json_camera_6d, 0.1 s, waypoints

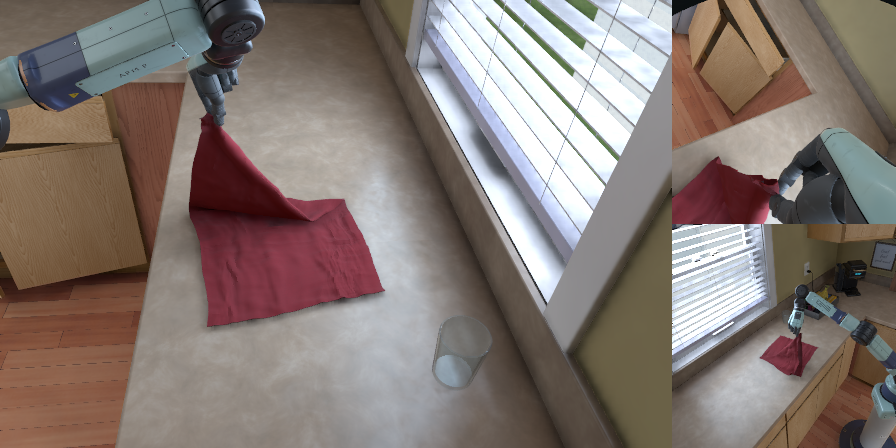R -192 -174 858, 6 73 68, -54 -55 64, 0, tips 16 40 123, 17 54 124, 7 45 63, -10 43 56, -22 42 51. Camera 1614, 7 -76 -65
{"arm": {"position": [-0.192, -0.174, 0.858], "rotation": [-0.842, 0.406, -0.355, -0.536, -0.554, 0.637], "gripper": 0.000, "thumb": [0.016, 0.040, 0.123], "index": [0.017, 0.054, 0.124], "middle": [0.007, 0.045, 0.063], "ring": [-0.010, 0.043, 0.056], "little": [-0.022, 0.042, 0.051]}}

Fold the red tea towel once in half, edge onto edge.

{"arm": {"position": [-0.183, -0.187, 0.852], "rotation": [-0.842, 0.406, -0.355, -0.536, -0.554, 0.637], "gripper": 0.000, "thumb": [0.017, 0.051, 0.119], "index": [0.019, 0.043, 0.120], "middle": [0.007, 0.045, 0.063], "ring": [-0.010, 0.044, 0.056], "little": [-0.021, 0.041, 0.051]}}
